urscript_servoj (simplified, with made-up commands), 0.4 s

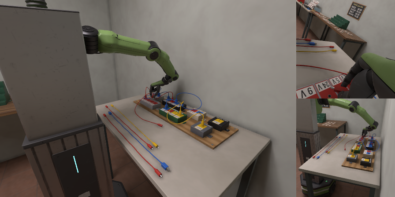R joints -59 78 44 81 51, 163 -595 890, 9 26 -96, 76 61 23, 2, tips 16 35 125, 18 58 126, 6 45 62, -10 40 57. Torso joints 747. Base. Camera -701 -35 1258, 80 -48 -36, -52 -85 -2
servoj([-1.0244, 1.3585, 0.7757, 1.4198, 0.8956])
rq_move(251)
set_thumb([0.016, 0.035, 0.125])
set_index([0.018, 0.058, 0.126])
set_middle([0.006, 0.045, 0.062])
set_ring([-0.010, 0.040, 0.057])
set_torso([0.747])
set_base([0.000, 0.000, 0.0000])

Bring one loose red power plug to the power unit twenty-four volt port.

servoj([-0.9614, 1.4543, 0.8494, 1.6281, 0.8372])
rq_move(255)
set_thumb([0.019, 0.052, 0.119])
set_index([0.019, 0.041, 0.119])
set_ring([-0.010, 0.039, 0.057])
set_base([0.000, 0.000, -0.0001])
